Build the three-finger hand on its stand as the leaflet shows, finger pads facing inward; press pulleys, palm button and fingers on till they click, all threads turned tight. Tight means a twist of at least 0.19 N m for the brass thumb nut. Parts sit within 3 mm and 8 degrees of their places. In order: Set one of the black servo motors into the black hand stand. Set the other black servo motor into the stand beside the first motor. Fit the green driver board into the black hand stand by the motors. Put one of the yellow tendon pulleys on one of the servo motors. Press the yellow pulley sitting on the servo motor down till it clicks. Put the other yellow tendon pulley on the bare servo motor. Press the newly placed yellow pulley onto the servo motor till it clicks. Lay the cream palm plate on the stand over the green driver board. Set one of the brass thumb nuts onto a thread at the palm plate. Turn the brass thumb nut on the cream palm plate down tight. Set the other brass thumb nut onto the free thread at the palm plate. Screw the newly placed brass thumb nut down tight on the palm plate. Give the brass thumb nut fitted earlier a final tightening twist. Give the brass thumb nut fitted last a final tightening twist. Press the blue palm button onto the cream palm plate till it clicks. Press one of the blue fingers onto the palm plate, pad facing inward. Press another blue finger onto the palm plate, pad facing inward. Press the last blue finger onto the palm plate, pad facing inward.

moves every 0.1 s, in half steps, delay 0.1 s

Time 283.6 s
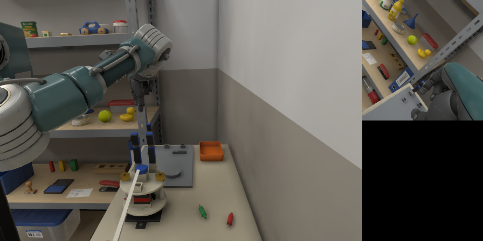C518 R462540417490597520453478586015t514526624i515569626m506543574r490541566l479539560e435525327

R489498593489438490500
R491498596491436489500e558478633
R488498599491436489500e551452630
R488498603494438487500e543428625
R489498609496442487500e530418629
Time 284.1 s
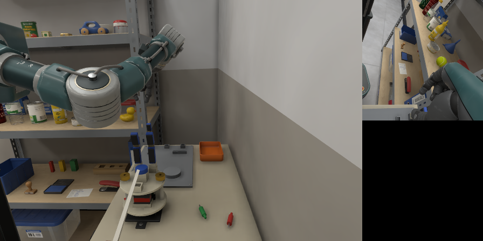C518 R459540442491600504412490546015t514526624i515569626m506543574r490541566l479539560e453520364

R488502611496446487500e514418633
R490528598497460490500e500434613
R494560574501476494500e490480583
R497586538e488526541
R498600512502498498500e490546515
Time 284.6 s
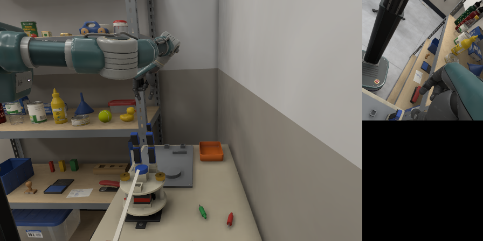C518 R457546468499600499400499505015t514526624i515569626m506543574r490541566l479539560e456504395

R498594498
R496574497
R496542501
hold
R498500502
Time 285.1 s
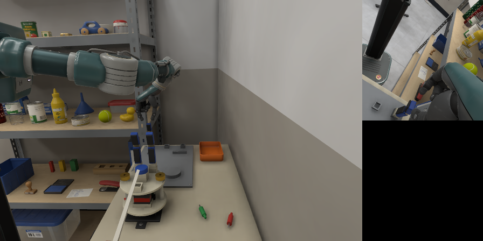C518 R457566469500600500400500505015t514526624i515569626m506543574r490541566l479539560e454514397

hold
R498500500
hold
hold
hold
R498500500
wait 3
R498514500498498500500
R502526498498496500500
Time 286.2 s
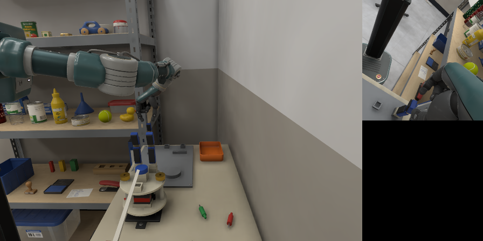C518 R458567469500600500400500505015t514526624i515569626m506543574r490541566l479539560e454514396

R500530498500496500500
R498526498
R498514500
R498504500
hold
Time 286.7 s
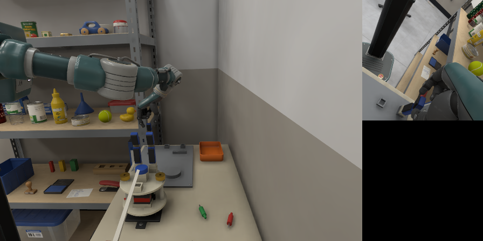C518 R458573469499600500400499502015t514526624i515569626m506543574r490541566l479539560e453517398

hold
Rt501502500i500496499
Rt501504500i500494499
Rt500504500i500495500
Rt500504500i500497500
Rt500503500i500496500
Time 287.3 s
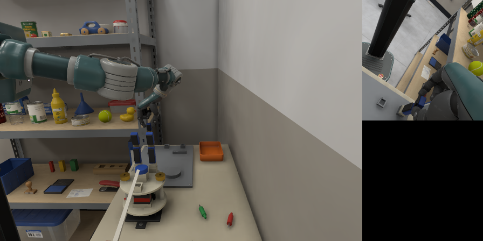C518 R458573468500600500400500502009t515529624i515564625m506543574r490541566l479539560e453517398

Rt500503500i500495500
Rt500504500
Rt500503499i500498499
Rt501507498i501494498m500500498r500500498l500500498
Rt500508497i501492497m500500497r500500497
R498498502t500509498i501491498m500500497r500500497l501500497
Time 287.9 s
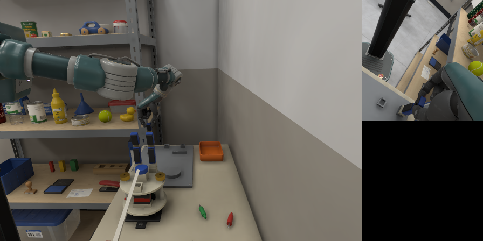C518 R458573468500600500400500502006t515532624i515561625m506544574r490541565l479539559e453517397

R496494501m500500497r500500497
R496486501t501508498m500500497r500500497l501500498
R498478502m500500497r500500497l500500498
R498466502e506478503
R496442501m500500497r500500497l500500498
